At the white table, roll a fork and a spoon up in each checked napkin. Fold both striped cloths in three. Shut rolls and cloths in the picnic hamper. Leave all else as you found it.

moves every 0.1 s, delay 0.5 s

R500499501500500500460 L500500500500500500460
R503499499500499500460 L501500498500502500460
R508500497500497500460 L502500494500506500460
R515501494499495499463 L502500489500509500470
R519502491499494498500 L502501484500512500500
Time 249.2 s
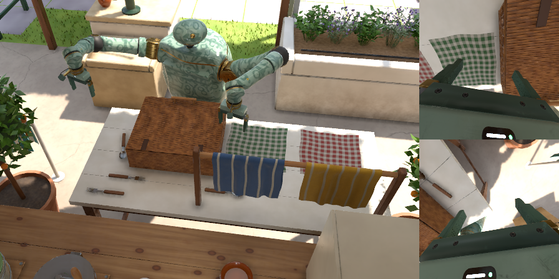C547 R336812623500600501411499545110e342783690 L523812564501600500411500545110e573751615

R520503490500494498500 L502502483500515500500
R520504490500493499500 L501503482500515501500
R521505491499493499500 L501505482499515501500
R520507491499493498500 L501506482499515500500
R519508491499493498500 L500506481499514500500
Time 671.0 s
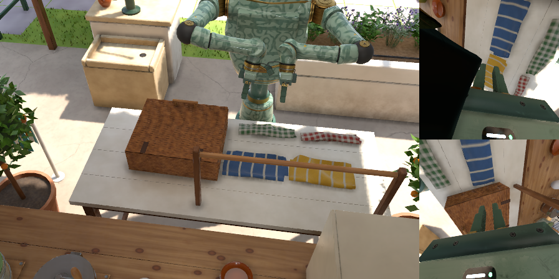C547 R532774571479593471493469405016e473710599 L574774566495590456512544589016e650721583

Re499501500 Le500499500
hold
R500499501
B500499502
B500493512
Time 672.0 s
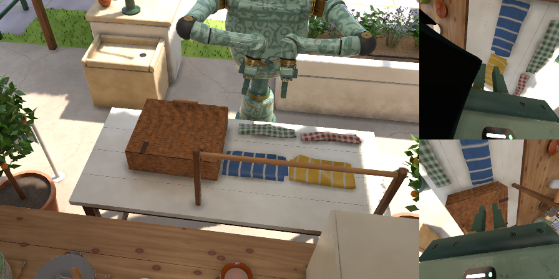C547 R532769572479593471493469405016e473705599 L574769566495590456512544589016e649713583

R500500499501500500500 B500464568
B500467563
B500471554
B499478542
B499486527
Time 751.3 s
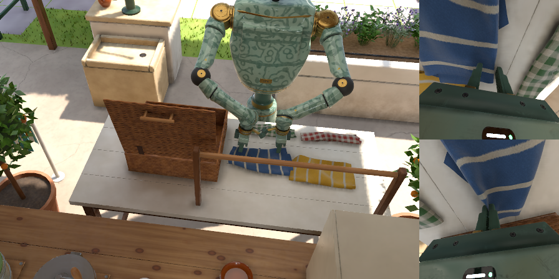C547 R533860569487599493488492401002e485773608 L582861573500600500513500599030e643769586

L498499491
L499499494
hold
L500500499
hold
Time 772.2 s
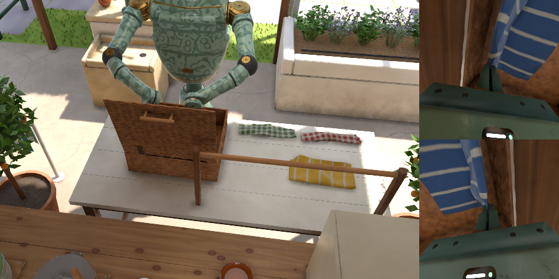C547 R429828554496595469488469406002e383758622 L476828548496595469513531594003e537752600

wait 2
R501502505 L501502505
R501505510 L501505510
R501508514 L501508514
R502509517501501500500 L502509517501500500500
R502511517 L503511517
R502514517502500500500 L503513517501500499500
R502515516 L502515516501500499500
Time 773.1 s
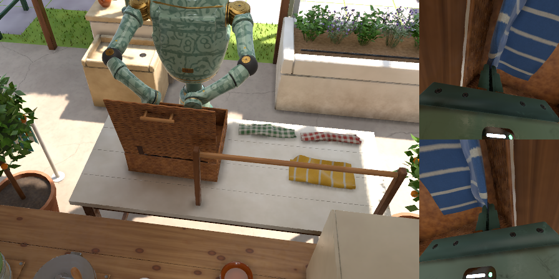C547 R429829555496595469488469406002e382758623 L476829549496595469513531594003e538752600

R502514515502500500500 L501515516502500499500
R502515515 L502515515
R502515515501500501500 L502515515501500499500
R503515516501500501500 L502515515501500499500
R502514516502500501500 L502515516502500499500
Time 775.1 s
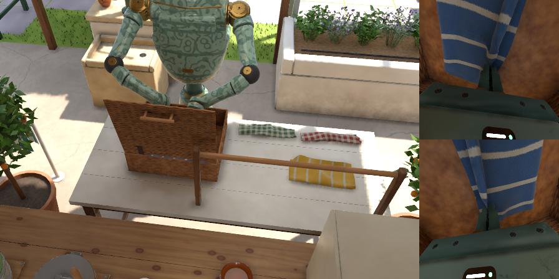C547 R433859587494597478488478403002e380775632 L480859580500597477514523596003e541769607

hold
R500499500500500500518 L500500500500500500517
hold
hold
hold
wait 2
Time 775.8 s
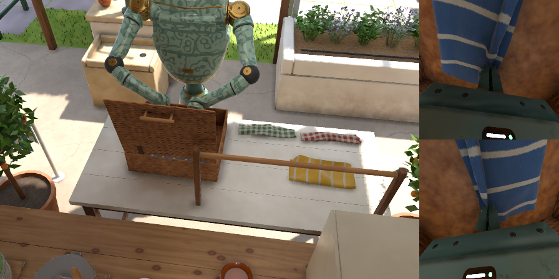C547 R433860587494597478488478403002e380775633 L480860581500597477514523596003e541770607

R501500504502500499500 L501499504502500499500
R501501509505500499500 L501500509505500499500
R502501514507500499500 L501500514508500499500
R502499517509500499500 L502499517510499499500
R502496518509501499500 L502496518509499499500
R502491517508501499500 L502491517508500499500
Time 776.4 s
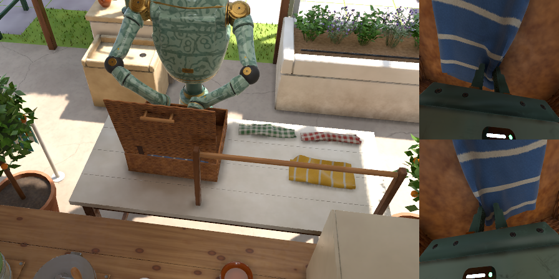C547 R433860587494598479488478403020e380775633 L480860581500597478514522597020e541770607

R502484511505500499500 L501483512
R501477504 L501477504502500500500e506484494
R500474499500500499500 L500475498
R499474495 L499474495500500501500
R498475494 L499474494
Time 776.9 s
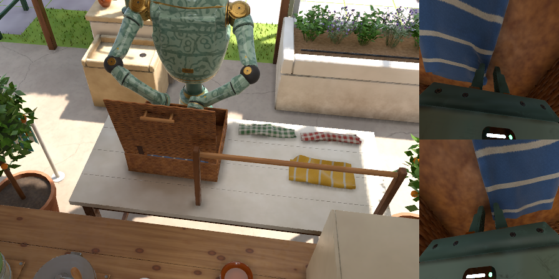C547 R435859595496600493487493401020e379775633 L481859589502600492513507599020e542769607

R499474493499499499500 L500474493499500501500
R499474493 L500475493
R498475493 L500475493
R498474493499500500500 L500474493
R497475493 L500474492500500501500
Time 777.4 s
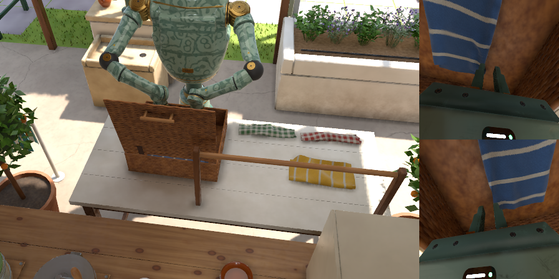C547 R435846596497600496486495401020e375769631 L481846590502600495513505599020e545762604

R497475492 L500475492
R497475491 L501476491
R497476492499500499500 L501476491499500500500
R497479492 L501478492
R498484494 L500484494
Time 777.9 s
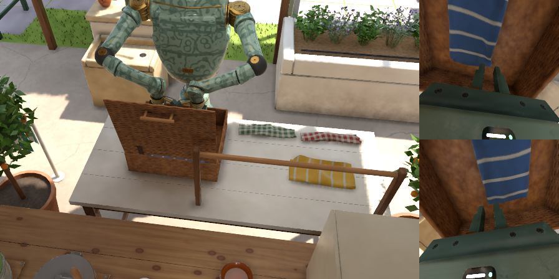C547 R434832592499600494487494401020e372761629 L481832585501600494513506599020e547753602

R498490497 L500489496500500501500
R499494498
R500498500
hold
L500499500
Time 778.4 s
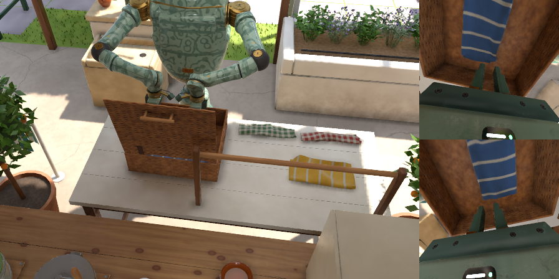C547 R432820587500600493487493401020e370754627 L481820581500600493513507599020e549745601

hold
B500502500
B500506500
B500511500
B500515500
B500520500
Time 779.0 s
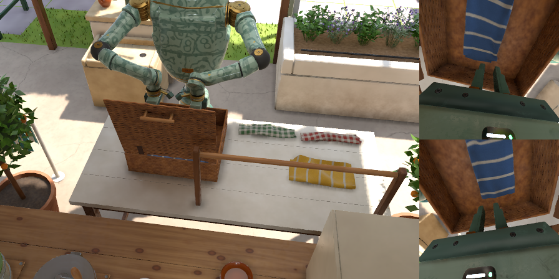C547 R432818586499600493487493401020e370752627 L481818580499600493513507599020e550744601

B500524500
B500528499
B501532499
B501535500
B500539500
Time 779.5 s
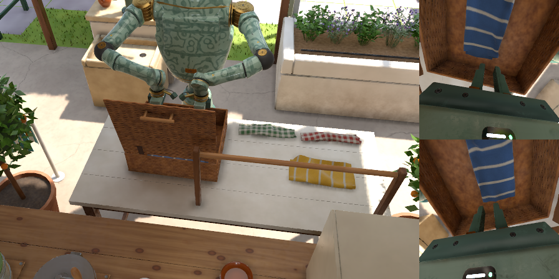C547 R437818586500600493487493401020e374752626 L486818579499600493513507599020e554744600

B500542500
B500545500
B501548500
B501551499
B501553499
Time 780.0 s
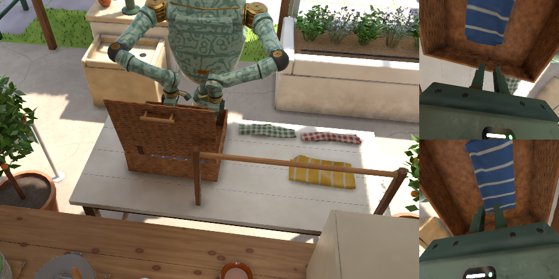C547 R452818584500600493487493401020e390752624 L501818577499600493513507599020e570744598

B500555500
B500556500
B500558499
B501559499
B501560500
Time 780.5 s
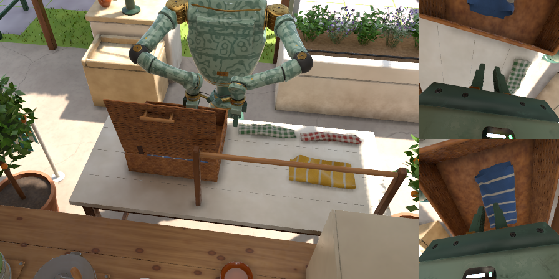C547 R477818580499600493486493401020e415752621 L526818573499600493513507599020e595744594

B501560500
B500560499
B500560499
B500559500
B501558500
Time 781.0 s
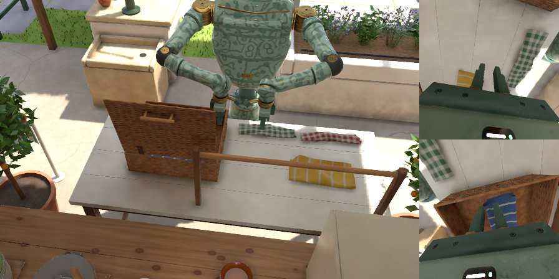C547 R511818575499600493486493401020e446752617 L560818568499600493513507599020e626744589

B501557500
B501556499
B500554499
B500551500
B500549500
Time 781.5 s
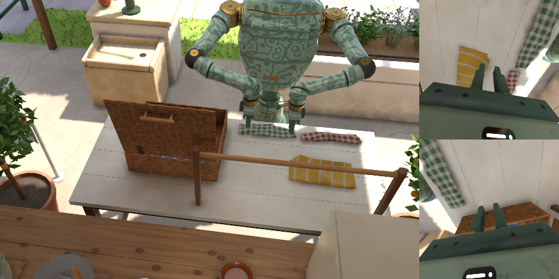C547 R543818571499600493486493401020e479752612 L593818564499600493513507599020e659744585

B501546499
B501543499
B500540500
B500537500
B500533500
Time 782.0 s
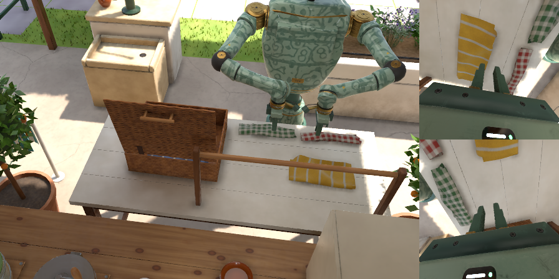C547 R573818567499600493486493401020e508752608 L622818560499600493514507599020e688744580

B500529500
B500525500
B501520500
B500516500
B500512500
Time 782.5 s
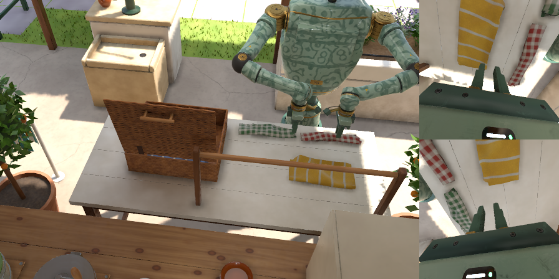C547 R595818563499600493486493401020e531752605 L644818556499600493514507599020e711744577

B500508500
hold
hold
hold
R500508500501500500522 L499508500501500500522
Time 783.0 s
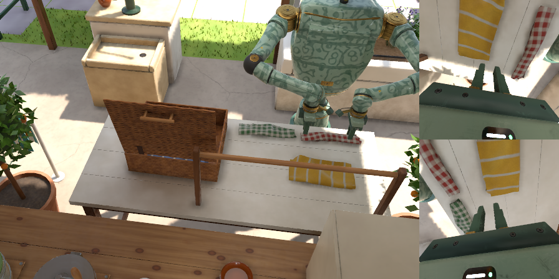C547 R606818561499600493486493401020e544752603 L656818554499600493514507599020e724744575

R502517499 L501518499
R502526497502500500500 L501527497502500500500
R501532496503500499500 L499532497502500500500
R501536496503500499500 L499536497502499499500
R502535497502499500500 L499536497502499499500
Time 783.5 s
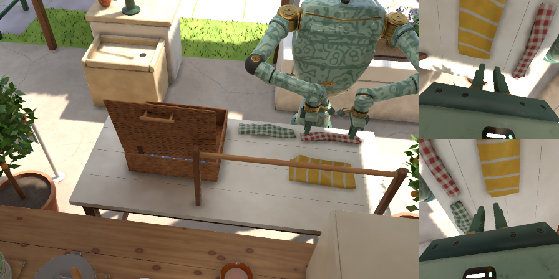C547 R607818561499600493486493401020e546752603 L657818554499600493514507599020e726744575

R502535497502499500500 L500535497503500500500
R502535497502500499500 L500535497503500500500
R501533496502500499500 L500534497502500500500
R501531496502500500500 L499531497502500500500
R501523498501500500500 L499523498
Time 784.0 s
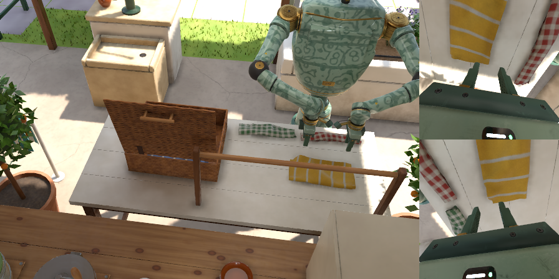C547 R608835560500600498486498401042e551761603 L657835553500600498513502599042e722753576

R501514499501500500500 L500515499
R500506500
L500501500500500500500
hold
hold
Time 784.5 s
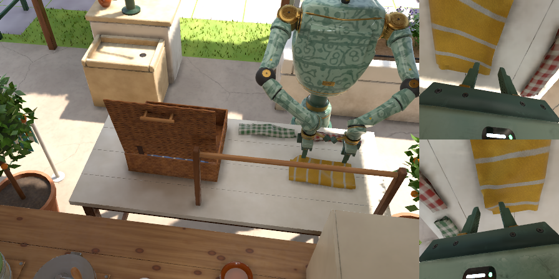C547 R609852558500600503487503401042e559770603 L656852551501600503513497599042e715765579

R500505500499500500500 L501504500
R501510499 L501510500499499500500
R501515499498500500500 L501515499
R500518499497500500500 L502518498498500500500
R500515500 L501514499
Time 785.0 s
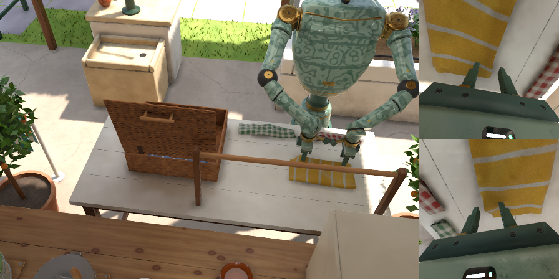C547 R609856558500600504487504401042e562772604 L656856551501600503513497599042e713768580

R501508500498500500500 L501509500
L501503500499500501500
R500501500 L500501500
L500500500
hold
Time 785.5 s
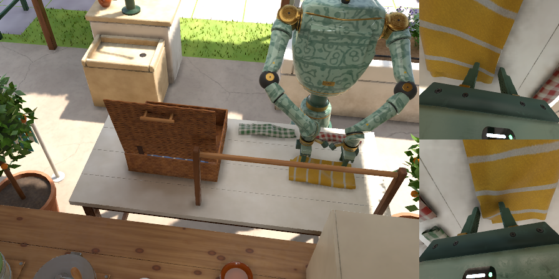C547 R609862557500600501487501401042e564776605 L657862550500600502513498599042e711771582

hold
hold
R500501501 L500501500
hold
R500501500 L500502501
R500501500
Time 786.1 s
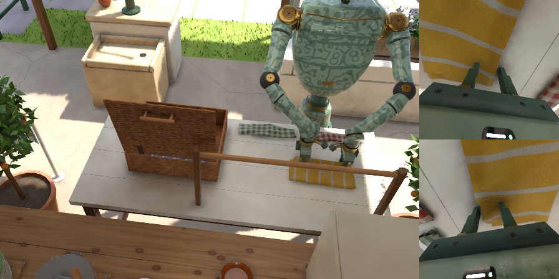C547 R609865557500600499487499401042e565777606 L657865550500600501513499599042e711773582

hold
hold
R500500500500500500494 L500501501500500500494
hold
R500500501500500500494 L500501501501500500494
hold
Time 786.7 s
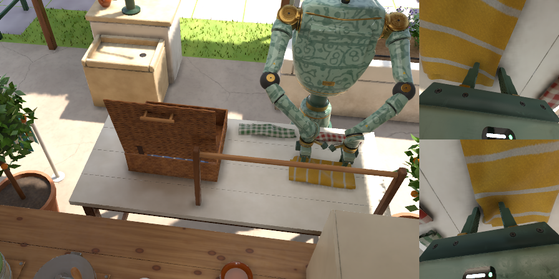C547 R609865557500600499487499401042e565777606 L657865550500600500513500599043e710773582

R500500500501500500494 L500501501500500500494
R500501500
R500501500500500500494 L501501501501500500494
hold
R500502501500500500494 L500502500500500500494
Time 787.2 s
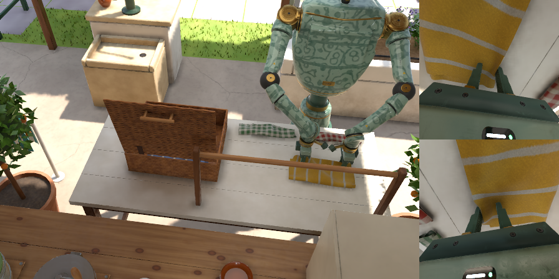C547 R609865557500600499487499401031e565777606 L657865550500600501513499599031e710773583

hold
R500501501500500500495 L500502500500500500494
L500501500
R500501500501500500497 L501502501500500500496
R500502500 L501502500
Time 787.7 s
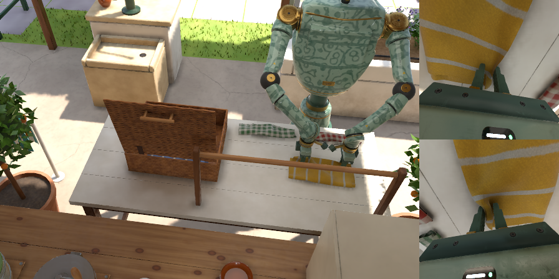C547 R609865557500600499487499401019e566777606 L657865550500600501513499599020e710773583

R500502500500500500497 L501502500
hold
L501502500501500499497
R500501501500500500504
L501502500500500500497
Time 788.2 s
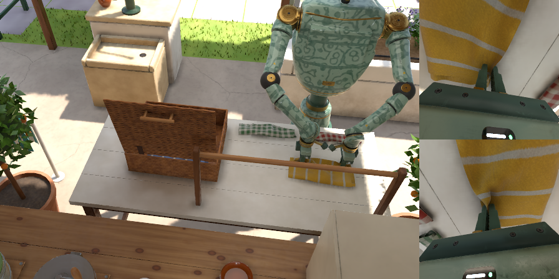C547 R609865557500600500487500401003e566777606 L657865550499600500513500599010e710773582

hold
L502502501500500500497
R499502500
L502502501
L501502501501500500497
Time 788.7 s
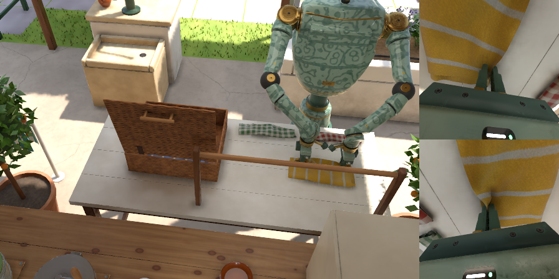C547 R609865557500600499487499401003e566778606 L657865550500600501513499599009e710773582

hold
L501502501500500499500
R500501500 L501502501500500499504
hold
hold
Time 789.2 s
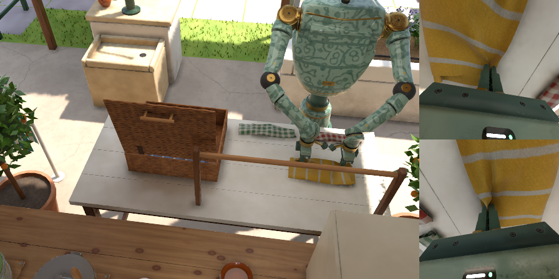C547 R609865557500600499487499401003e566778606 L657864550499600500513500599003e711773582

hold
R499502500
hold
hold
R499501500
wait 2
R499497499 L501497499500500500500
R499492497499500500500 L501492498499500500500
R499485495498500500500 L501487496498500500500
R500481494498501501500 L500483495497500500500
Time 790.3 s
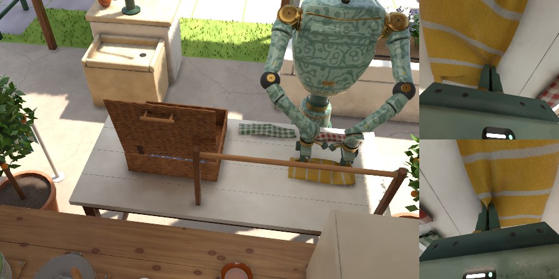C547 R609865557500600499487499401003e566778606 L657865550500600501513499599003e710773582

R500480494498500501500 L499481495497500500500
R499481494498500500500 L500482496498500500500
R499486496 L500486497499500500500
R499490498499500500500 L499492498499500500500
R500495499 L500496499
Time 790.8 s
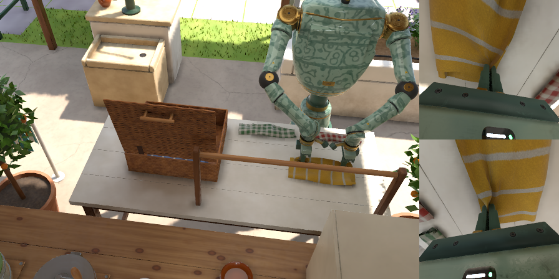C547 R609861555500600498487498401003e564776605 L657861548500600498513502599003e712771581

hold
hold
hold
hold
hold
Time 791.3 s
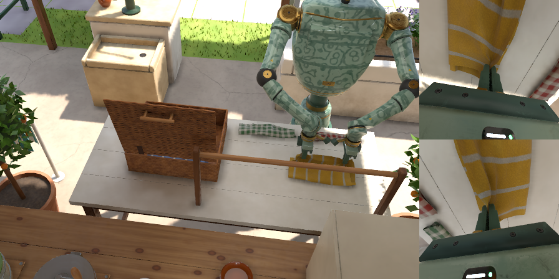C547 R608853553500600495487495401003e561771604 L657853546500600495513505599003e715767580

R501500501
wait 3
R500498499 L500498500
R499491496499500501500 L499491496499500500500
R499483492497500501500 L498483491497500500500
R498474487496500501500 L497474487496500501500
R498467485495500501500 L497467485495500501500
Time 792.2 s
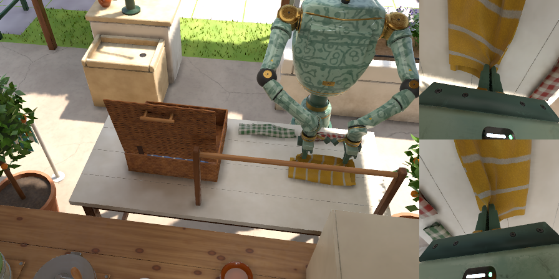C547 R609853553500600495487495401003e561771603 L657853547500600495513505599003e715766579

R498463486495500501500 L498463486495500501500
R498462489495500501500 L497462489494501501500
R499461493494500501500 L498461494494500500500
R499461497494500501500 L499461498495500500500e509475495
R500461500495500500500 L500460499495500501500
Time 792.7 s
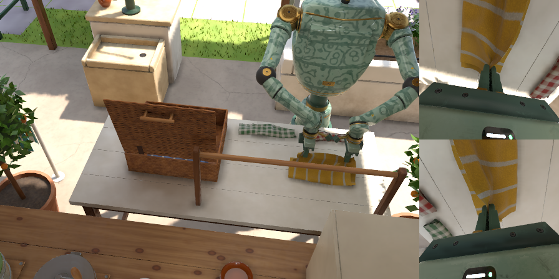C547 R608847549499600491487491401003e559768602 L656846543499600491513509599003e716763578

R500461501496500500500 L500460500495500501500
R500461501496500501500 L500461501496500500500
R500461501496500501500 L500461501496500500500
R500460501495500501500 L500461501496500500500
R500460502495500501500 L501461502495500500500
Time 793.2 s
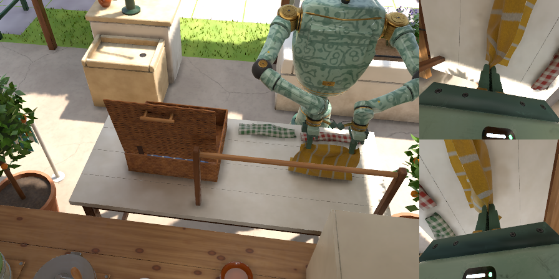C547 R607824544497598480487479403003e554757600 L655823538497598480513521597003e721751575

R500461504496500501500 L501461504495500501500
R501462507496500501500 L501462507496500501500
R501463511496500501500 L502463511497500500500
R501464514497500501500 L502463514497500500500
R502464516497500500500 L502464516497500500500
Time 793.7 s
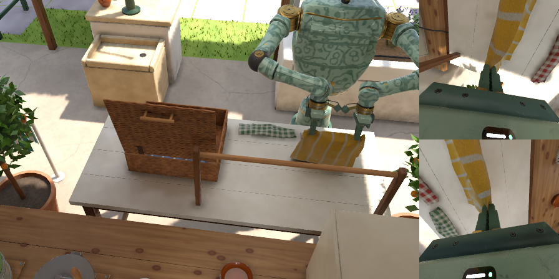C547 R608804544496596472487472405003e549746599 L655804538496596472513528595003e726739574

R502465517497500500500 L502465517497500500500
R502465517497500501500 L502465517497500500500
R502464516497500501500 L502464516497500500500
R502464515496500501500 L502464515496500500500
R502465515496500501500 L502464514496500500500
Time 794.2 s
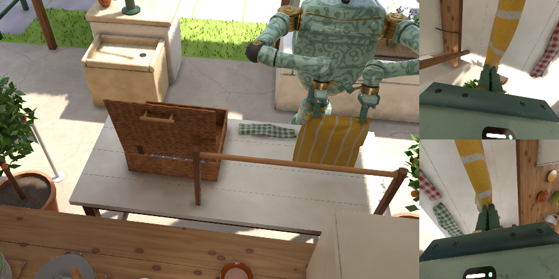C547 R608781549495593464488464408003e545734600 L656781543495593464512537592003e730726575

R501466514497500501500 L502465514497500501500
R501468512497500501500 L501467513497500501500
R501475509 L501475510498500500500
R501484506499500500500 L501484506
R500493503499500500500 L500493502499500500500
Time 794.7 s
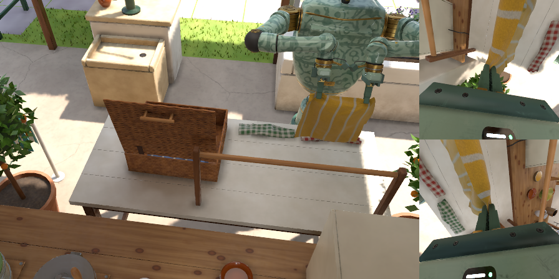C547 R609761558494590457488457411003e544722602 L657761551494590457512543589003e732712579

hold
L500500501
hold
hold
hold
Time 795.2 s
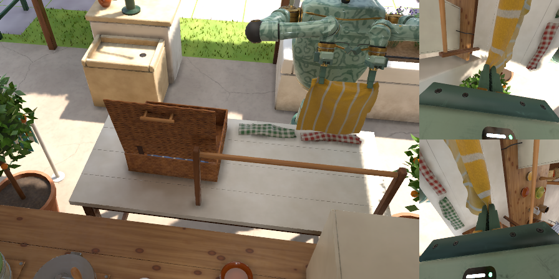C547 R610748563494589454488454412003e544712604 L658748556494589454512546588003e734701583

hold
hold
hold
hold
hold
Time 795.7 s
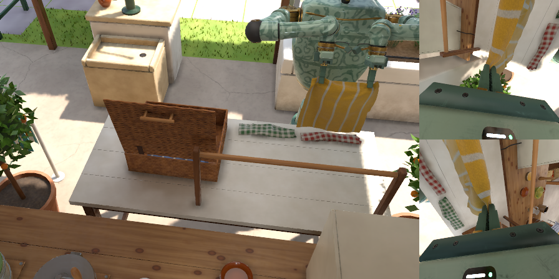C547 R610748563494588454488453412003e544712604 L657748557494588453512547587003e734701583

hold
hold
hold
hold
hold
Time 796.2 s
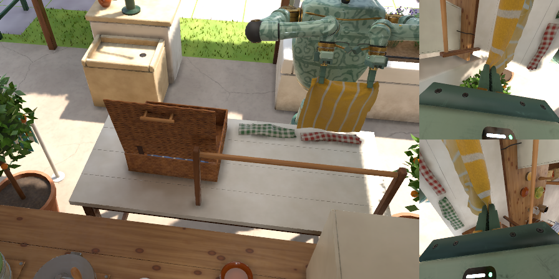C547 R610748563494588454488453412003e544712604 L657748556494588453511547588003e734701583

hold
hold
hold
B500496500
B500492500
